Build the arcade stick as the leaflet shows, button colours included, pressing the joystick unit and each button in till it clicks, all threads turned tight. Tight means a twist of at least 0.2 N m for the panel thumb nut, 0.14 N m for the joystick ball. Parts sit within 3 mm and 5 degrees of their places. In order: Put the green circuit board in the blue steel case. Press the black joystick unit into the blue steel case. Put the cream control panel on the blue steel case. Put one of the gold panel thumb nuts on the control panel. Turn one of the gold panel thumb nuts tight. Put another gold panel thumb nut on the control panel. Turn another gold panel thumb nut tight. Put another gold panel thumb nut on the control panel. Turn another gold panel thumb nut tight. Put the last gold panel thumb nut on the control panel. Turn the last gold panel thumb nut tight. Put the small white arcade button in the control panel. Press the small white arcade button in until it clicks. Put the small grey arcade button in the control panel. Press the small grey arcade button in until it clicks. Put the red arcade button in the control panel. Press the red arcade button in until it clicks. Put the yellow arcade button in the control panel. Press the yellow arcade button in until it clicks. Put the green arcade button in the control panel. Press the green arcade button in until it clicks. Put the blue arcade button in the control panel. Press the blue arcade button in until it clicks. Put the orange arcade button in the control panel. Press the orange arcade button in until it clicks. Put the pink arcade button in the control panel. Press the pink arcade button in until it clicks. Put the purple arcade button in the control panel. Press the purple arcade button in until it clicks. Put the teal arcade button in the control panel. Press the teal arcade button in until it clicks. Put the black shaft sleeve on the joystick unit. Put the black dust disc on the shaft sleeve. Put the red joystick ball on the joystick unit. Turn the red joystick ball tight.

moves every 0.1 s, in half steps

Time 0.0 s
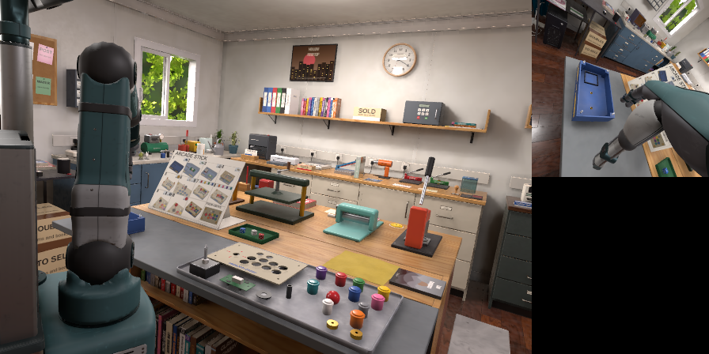C509 R393556526499600500474500596096t515488623i521606624m504606625e428483416

hold
R500498500
R500492500e500494500
R500486500e500484500
R500480500e500476500
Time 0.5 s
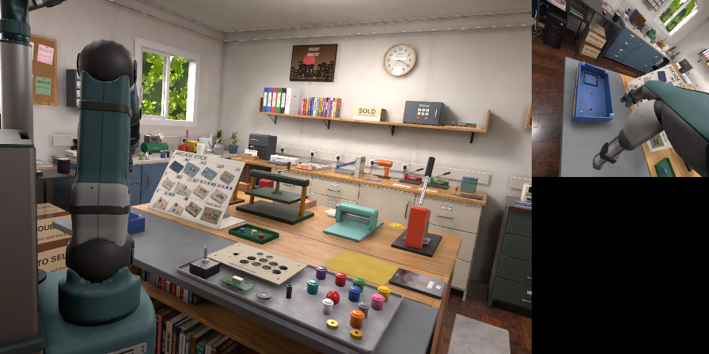C509 R393554526499600500474500596096t515488623i521606624m504606625e428482416

R501474498e500472500
R501466498e500466500
R500458500e500460500
R500454500e500458500
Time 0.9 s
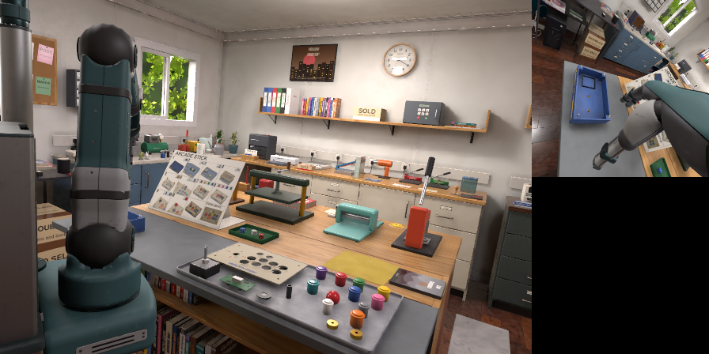C509 R393547526499600500473500596096t515488623i521606624m504606625e428475416

R500448500e501458498
R500450500e501458498
R500454500e500458500
R500460500e500458500
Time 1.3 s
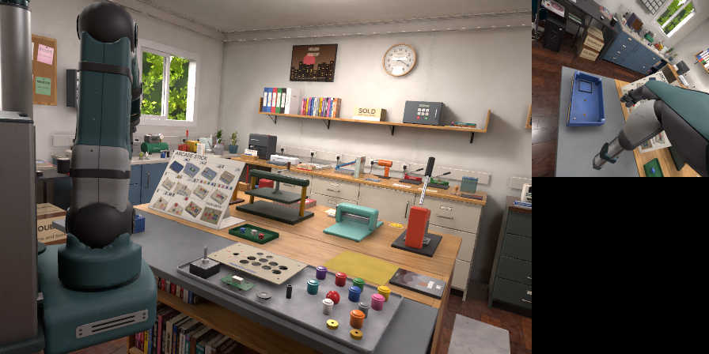C509 R393536526499600500473500596096t515488623i521606624m504606625e428465416

R500460500e500458500
R500458500e500458500
R500458500e500458500
R500458500e500458500
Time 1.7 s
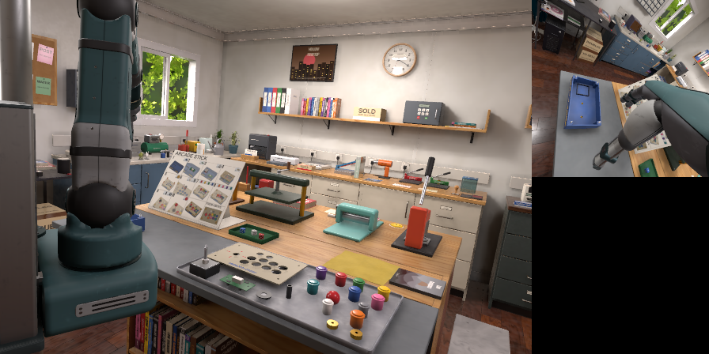C509 R393527526499600500473500596096t515488623i521606624m504606625e428456416

R500458500e500458500
R500458500e500458500
R500460500e500458500
R500460500e500458500
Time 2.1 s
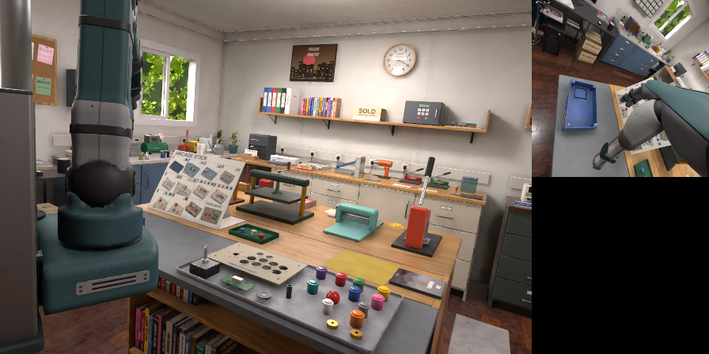C509 R393519526499600500473500596096t515488623i521606624m504606625e428447416

R501458498e501458498
R501458498e501458498
R500458500e500458500
R500458500e500458500
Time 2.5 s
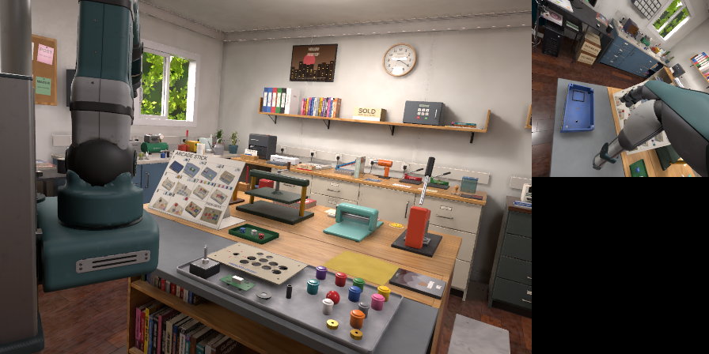C509 R393509526499600500473500596096t515488623i521606624m504606625e428438416

R500458500e500458500
R500460500e500458500
R502458501e500458500
R502458501e500458500
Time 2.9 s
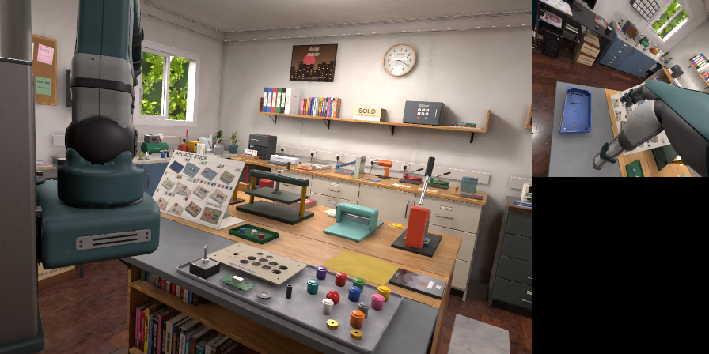C509 R393500526499600500473500596096t515488623i521606624m504606625e428429416

R500456500e500458500
R500456500e500458500
R500456500e500458500
R501458498e500458500
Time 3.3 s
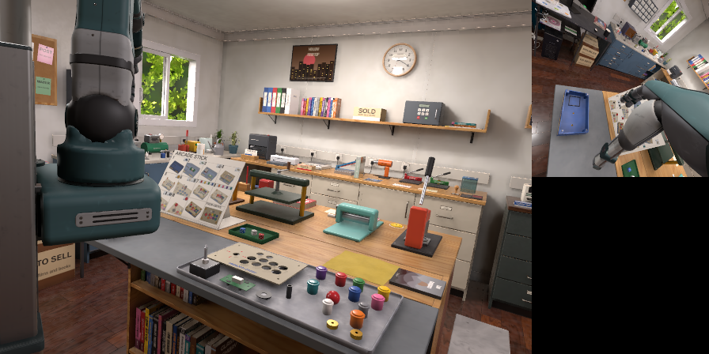C509 R393491526499600500474500596096t515488623i521606624m504606625e428420416

R501458498e500458500
R500460500e500458500
R500458500e500458500
R500458500e500458500
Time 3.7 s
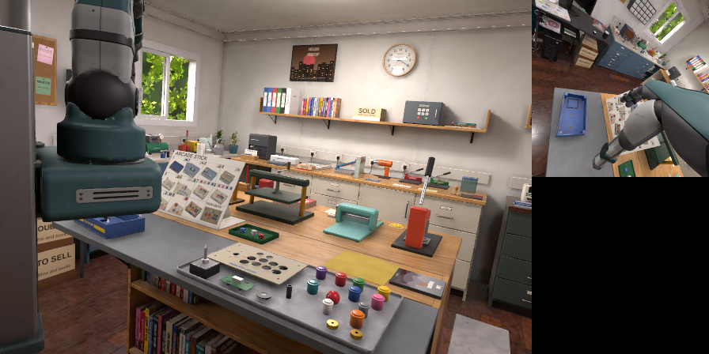C509 R393482526499600500473500596096t515488623i521606624m504606625e428411416

R500458500e500458500
R500460500e500458500
R500458500e500458500
R500458500e500458500
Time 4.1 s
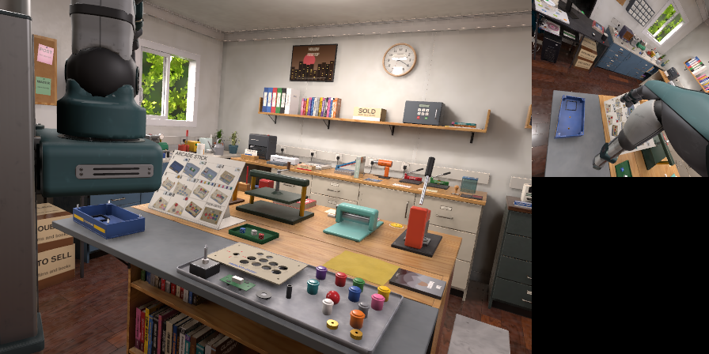C509 R393473526499600500473500596096t515488623i521606624m504606625e428401416

R500460500e500458500
R501466498e499458502
R501474498e499464502
R500482500e499476502
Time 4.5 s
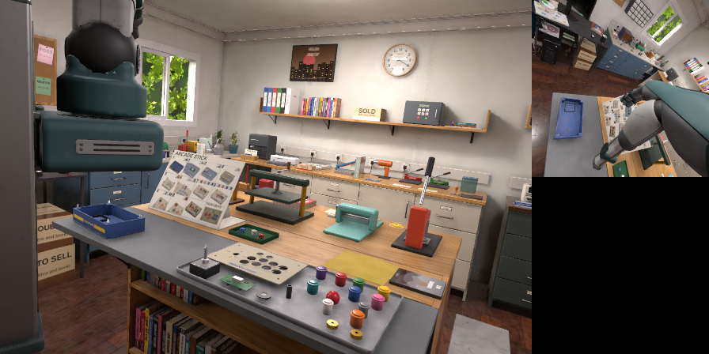C509 R393465526499600500473500596096t515488623i521606624m504606625e428393416

R500488500e500488500
hold
hold
hold
Rm500499500
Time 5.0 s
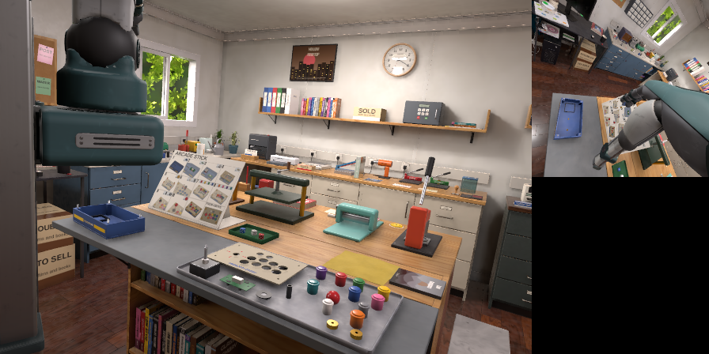C509 R393464526499600500473500596096t515488623i521606624m504606625e428391416

Ri498500500m500485500
Ri496500500m500453485
Ri495500500m501445465
Rm502458453
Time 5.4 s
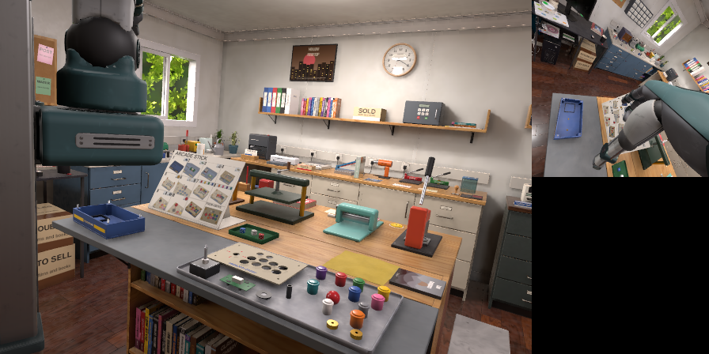C509 R393464526499600500473500596077t515488623i517605624m505554602e428391416

Ri498500500m502482464
hold
Rm501498494
Rm500499498
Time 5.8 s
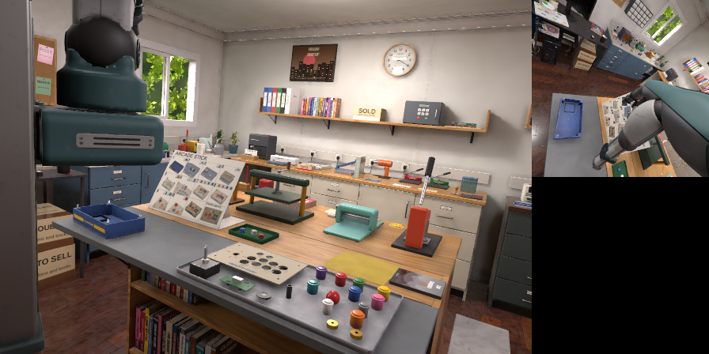C509 R393464526499600500473500596072t515488623i516605624m506544575e428391416

B500500497
B499500489
B498500478
R502500501 B497500466
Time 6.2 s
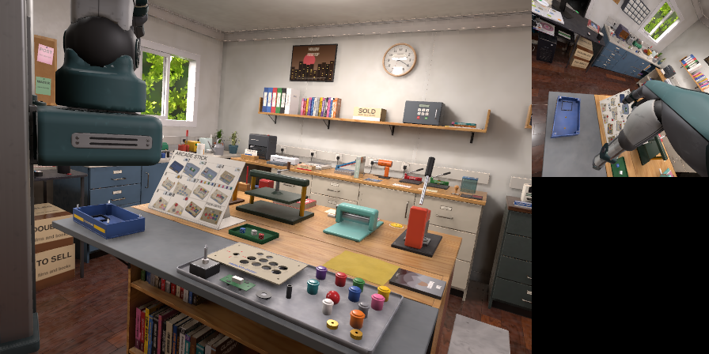C509 R398464527499600500478500597072t515488623i516605624m506543575e428391416

B496500455
R502498499 B495500446
R502498499 B494500437
B493500430
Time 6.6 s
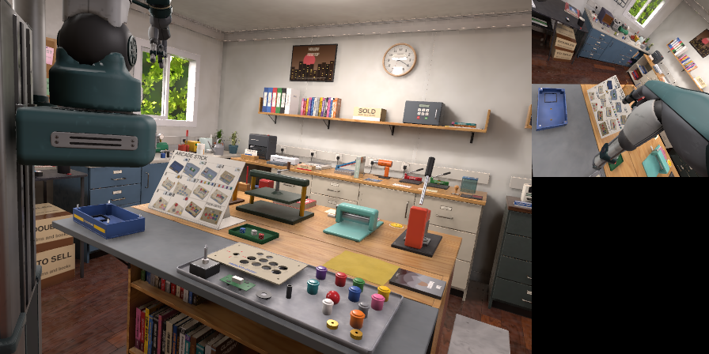C509 R419464527499600500495500600072t515488623i516605624m506543575e430391413

B493500426
B493500423
B493501422
B493501422
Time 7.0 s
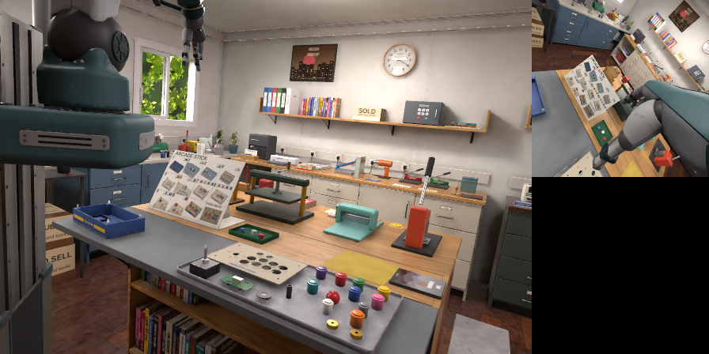C509 R446464522499600500518500598072t515488623i516605624m506543575e430391409

B493501424
B493501429
B494500435
B495500443
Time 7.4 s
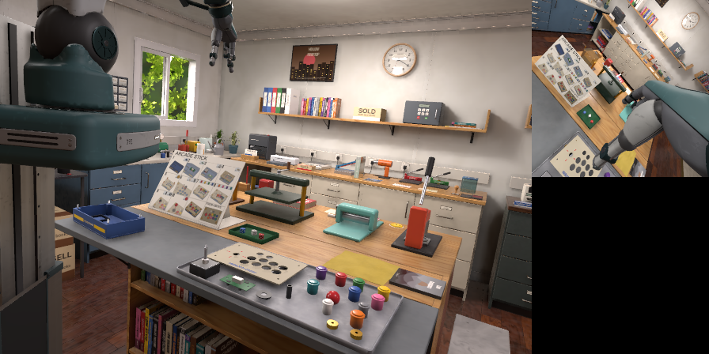C509 R469464512499600500538500593072t515488623i516605624m506543575e430391405

B496500451
B496500461
R500500500 B497500472
B499500484
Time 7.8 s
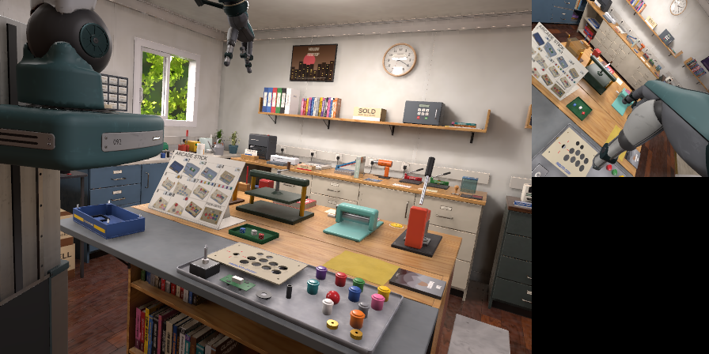C509 R479464506499600500547500588072t515488623i516605624m506543575e429391402

R498500501 B502500492
B509500485
R502500499 B520500468
B529499452
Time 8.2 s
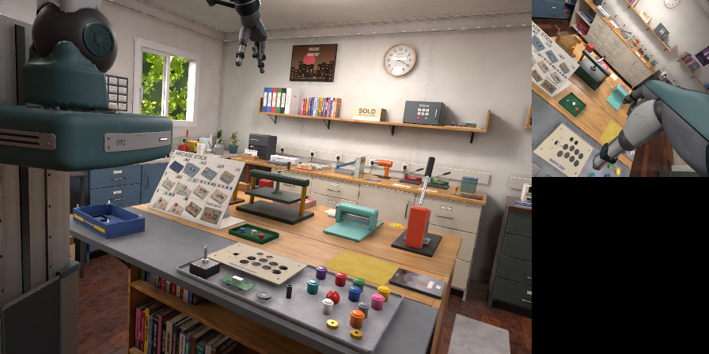C509 R492464500500600500553500585072t515488623i516605624m506543574e434391401

B534499445
R505500497 B532499448
B525499459
B513500477
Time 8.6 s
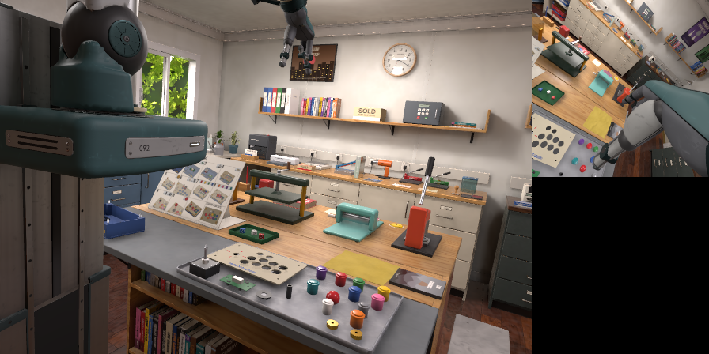C509 R518464485499600501564500577072t515488623i516605624m506543574e447391394

R493498502
hold
hold
hold
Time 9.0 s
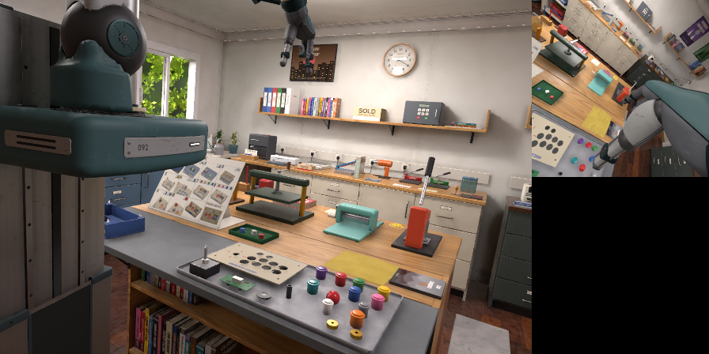C509 R519464485499600500565500576072t515488623i516605624m506543574e448391394

hold
hold
hold
hold
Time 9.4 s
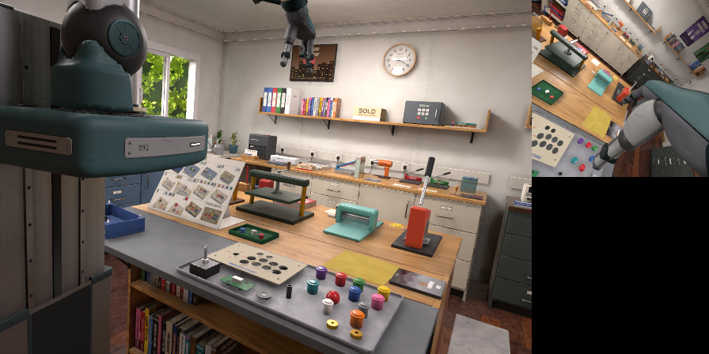C509 R519464485499600500565500576072t515488623i516605624m506543574e448391394

hold
R495520496t500507502i499494502
R489546495t500512501i499489501
R485568493500498500500i500488501
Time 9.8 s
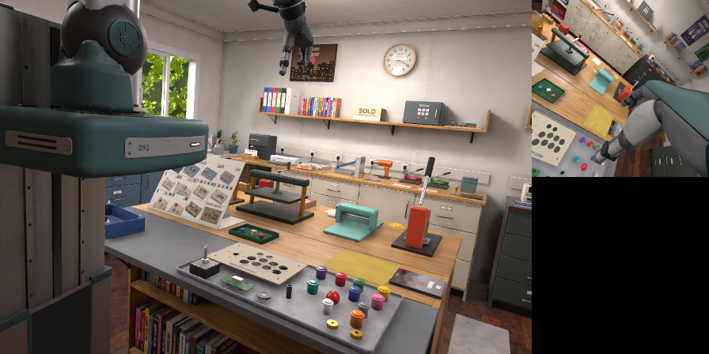C509 R517470484499600501565500576058t515496625i515596626m506543574e448391394

R482584490t500511500i500489500
R480594490500498500500t500511500i500489500
R476600489500498500500t500512500i500488500
R477604487500496500500t500512500i500489500
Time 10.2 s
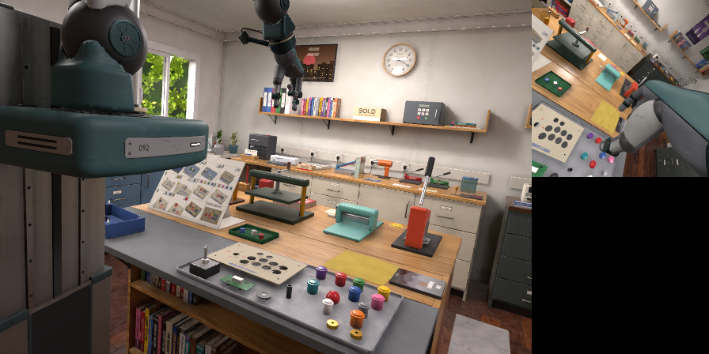C509 R514488482499600500563500577041t515508625i515584626m506543574e451392397

R479602487t500511500i500489500
R479602487500498500500t500510500i500488500
R476602489500498500500t500509500i500495500
R476602489501496498500t500508500i500494500
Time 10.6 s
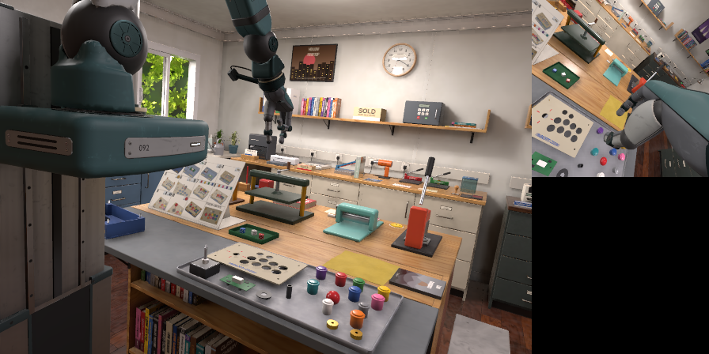C509 R508513479499600500562500579021t515521625i515572626m506543574e457394406

R476602489t500506499i501490498m500500499
R476602489500498500500t500503500i500497500m500501500
R477602487500498500500t501511497i501489497m500500499
R479602487500496500500t500499500i499503501m500500501
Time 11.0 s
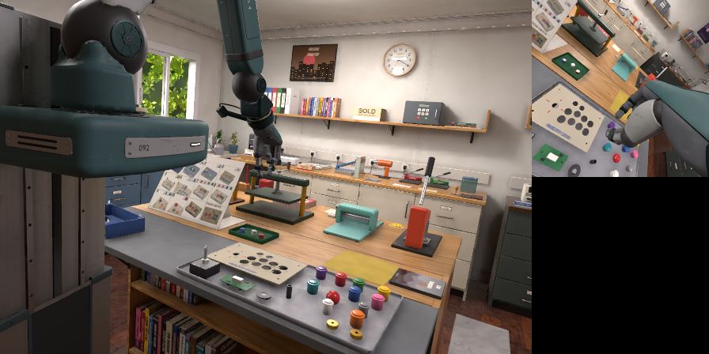C509 R504536476500600500560500580008t516530623i516563624m506544574e466402419

R478602489
R476602489500496500500t499495501
R476600489
R478602489
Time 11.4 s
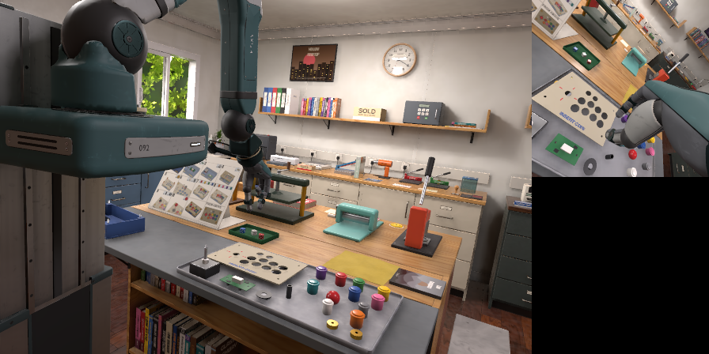C509 R499558474499600500558501582015t515525624i515568626m506543575e476416435

R479602487501496498500
R477602487501496498500
R478600489
R482594490500498500500
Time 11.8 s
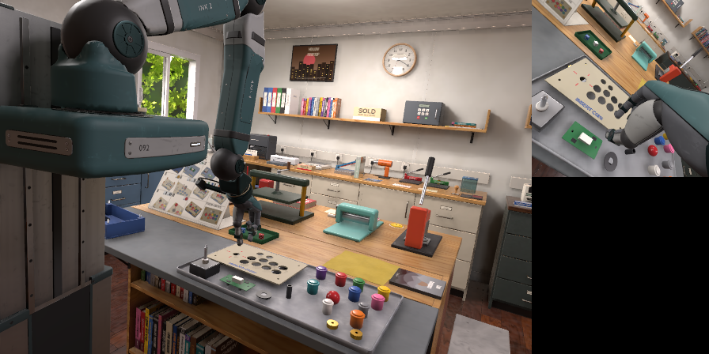C509 R494580471500600500556500583015t515525624i515568626m506543575e484436448

R487586494
R493570496
R497552497
R498526499
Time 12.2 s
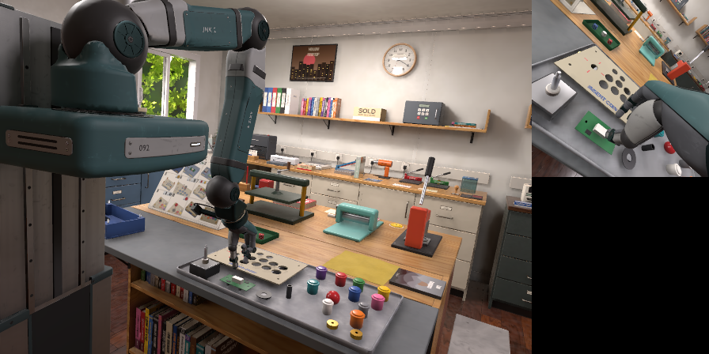C509 R493594471500600500555500583015t515525624i515568626m506543575e487453454

R500508500
hold
hold
R499514498
R497530497
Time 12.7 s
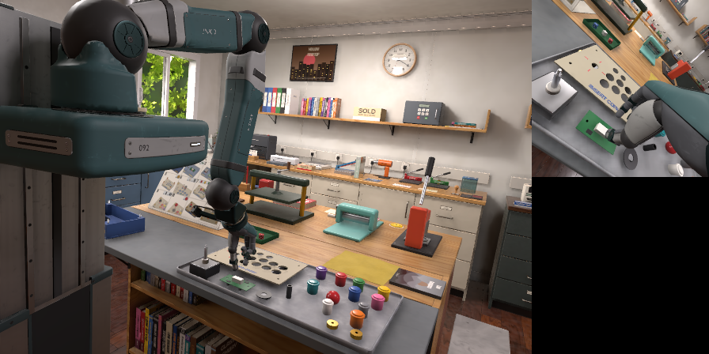C509 R493595471500600500555500583015t515525624i515568626m506543575e487455454

R499536498
R499536498
R500534500
R500530500
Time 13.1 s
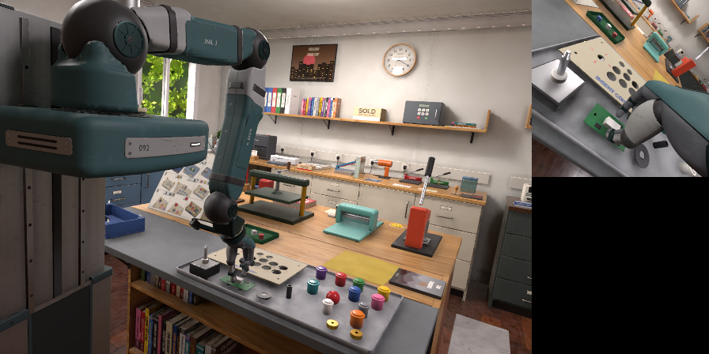C509 R493603470500600500555500583015t515525624i515568626m506543575e488463456

R500518500
hold
Rt500500501
hold
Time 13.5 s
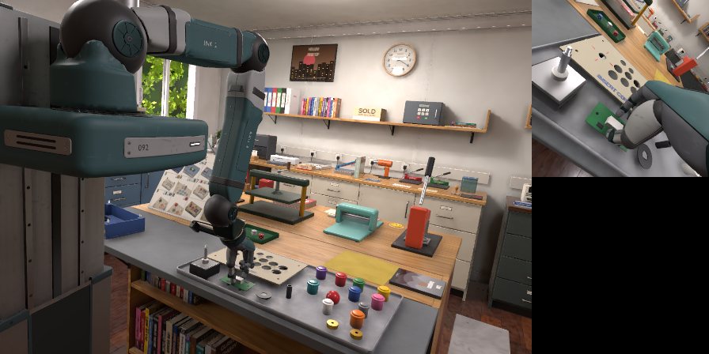C509 R493604470499600500555501583016t515525624i515569626m506543575e488464456

Rt500503501i500499500
R501504498t500504501
R501498498t500504500
R500498500t500506500
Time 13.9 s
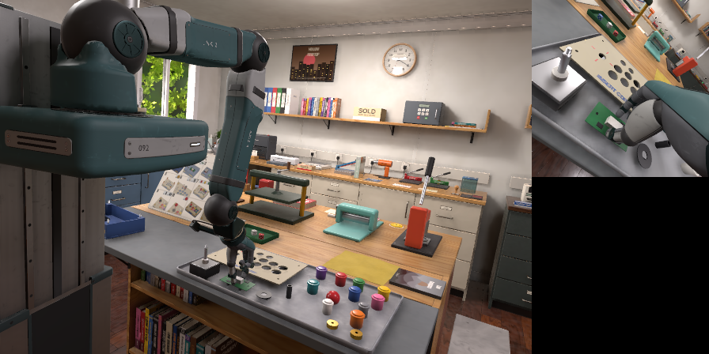C509 R493604470499600499555501583014t515527625i515568626m506543575e488463456

Rt500507500
Rt500505500
Rt500506500
Rt500506500
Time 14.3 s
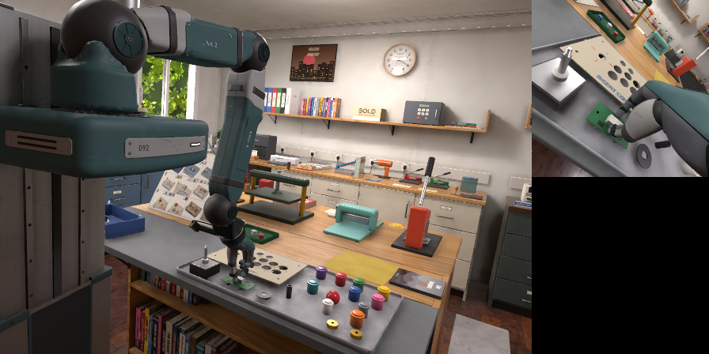C509 R493603470500600500555500583007t515533625i515568626m506543575e488464456

Rt500502499i500498499
Rt501508497i501490498m500500498
Rt501508497i501489498m500500497
R500498500i501490498m500500497
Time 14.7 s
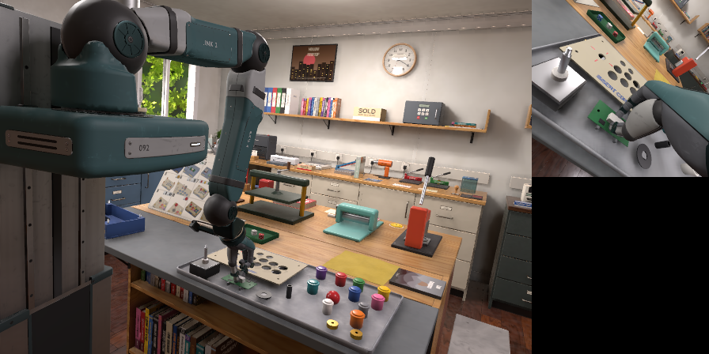C509 R493603470500600500555500583000t515539624i515564625m506543573e488464456

Rt501508498i501491498m500500497
Rt501510497i501490497m500500497
Rt501511496i502490497m500500497
R500492500t501512495i502488496m500500497
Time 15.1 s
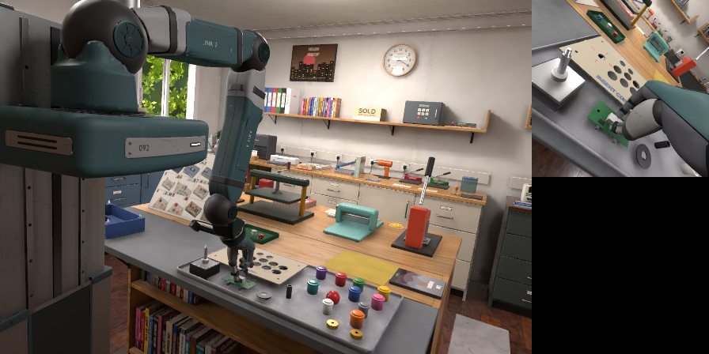C509 R493603470500600500555500583000t515539624i515563625m506544569e488463456

R500476500t501513495i502487496m500500497
R501456498
R501442498500500500500t501515495i502485495m500501498
R499436504
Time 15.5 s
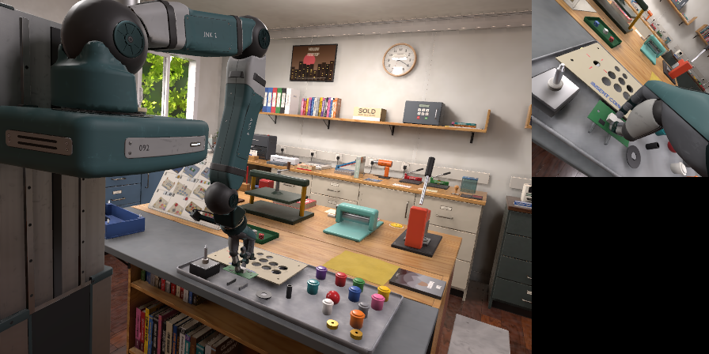C509 R493595470500600500555500583000t515539624i515563625m506544566e487455454

R501434511500498500500t502517493i503483494m500501498
R504438528500496500500
R507452552500494500500
R511470576500492500500t502517493i503482494m500500498
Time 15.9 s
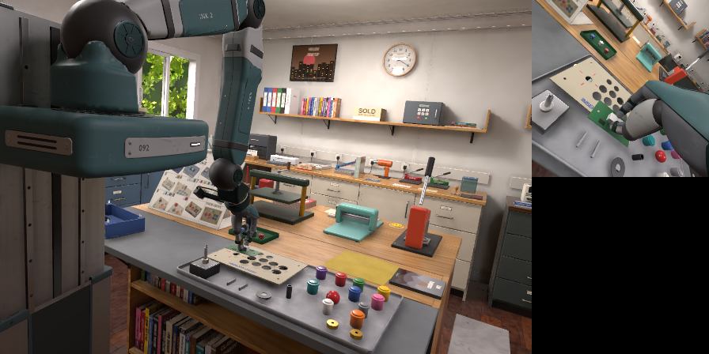C509 R494582476500600500553500585000t515540623i516563625m506545564e483441451

R512486591500490500500
R514496594500492500500
R513498588500492500500
R511498576500494500500
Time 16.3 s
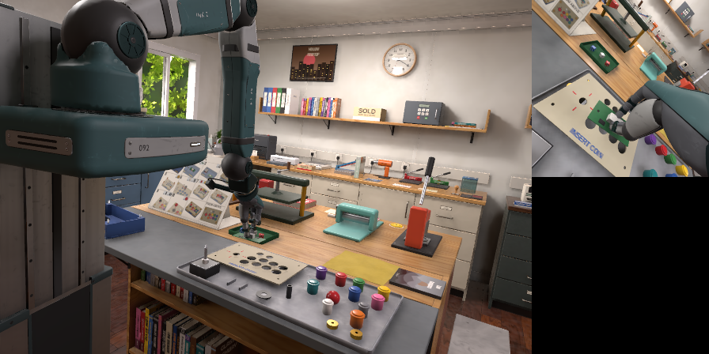C509 R497580496500600500548500588000t515540623i516563625m507545563e478441454

R506498558500496500500
R504500537
hold
hold
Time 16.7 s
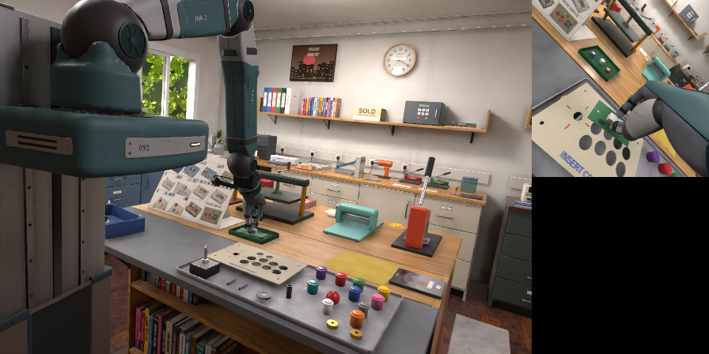C509 R498580504500600500546501589000t515540623i516563625m507545563e477443455

R500498500
hold
B499500500
B494500499
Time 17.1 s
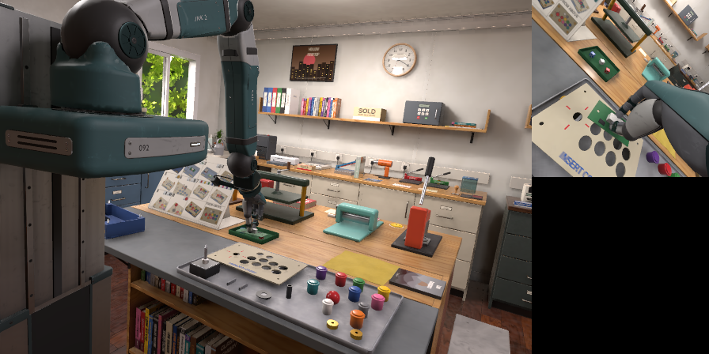C509 R498580504500600500546500589000t515540623i516563625m507545563e477443455

R498500499 B487500498
B480500498
B473500498
B467500498
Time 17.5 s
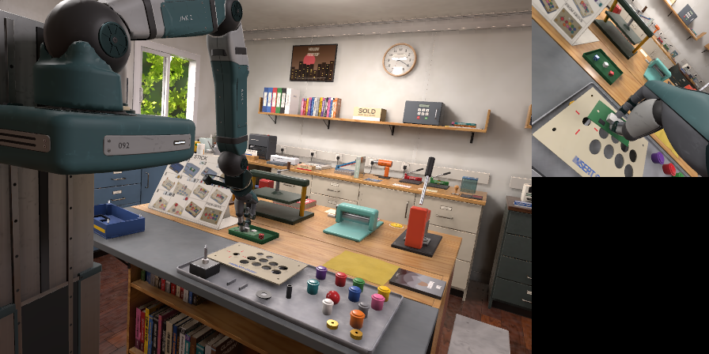C509 R492580506500600500547500588000t515540623i516563625m507545563e470443457

B461500497
B455500495
B450500493
B445500491
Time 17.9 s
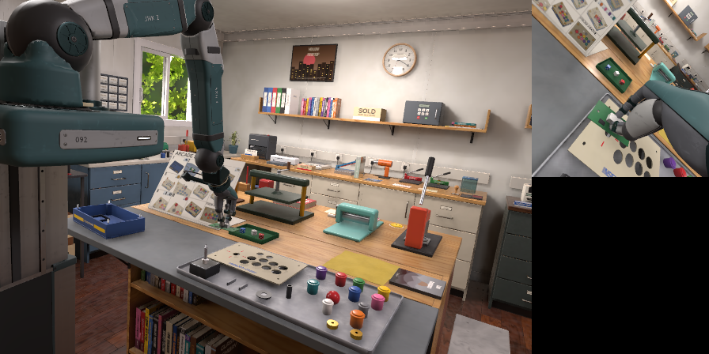C509 R474580512500600500549500587000t515540623i516563625m507545563e454443463

B441500490
B437500489
B433500488
B431501487
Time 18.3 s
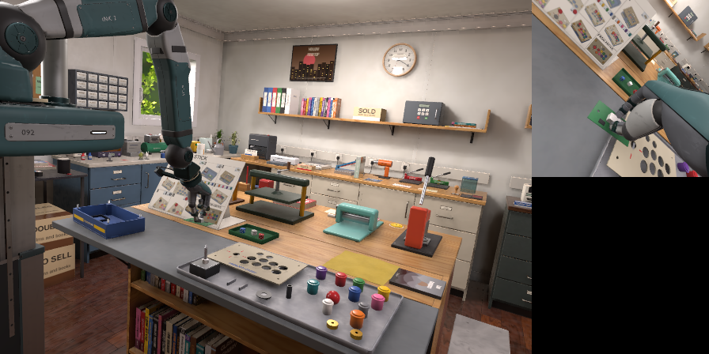C509 R455580519500600500551500586000t515540623i516563625m507545563e431443472

B430501487
R502500499500500500500 B427501488
R500500500 B426500488
B427501487
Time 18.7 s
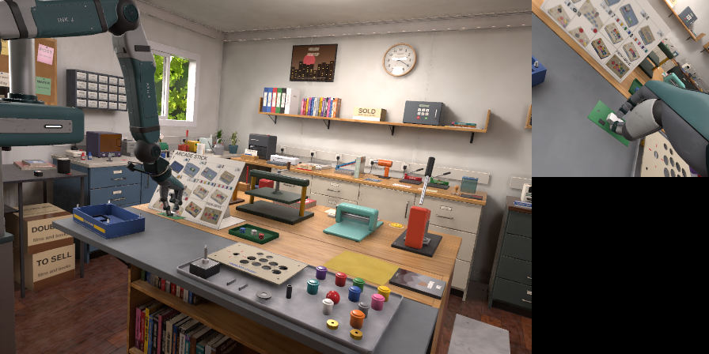C509 R430580529500600500555500584000t515540623i516563625m507545563e405443483

B428501486
B429501488
B431500489
B433501488
